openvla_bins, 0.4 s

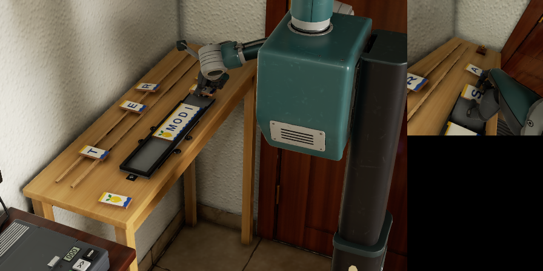R -8 -134 2024, -33 66 67, 43 -52 74, 19, tips 17 23 107, 17 69 109, 6 45 66, -10 42 58, -22 41 53. Base. Camera 1082, -2 -82 -58

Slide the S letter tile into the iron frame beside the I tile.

122 143 126 134 124 140 11 128 128 128 128 127 127 128 128 129 128 128 129 128 128 128 128 128 128
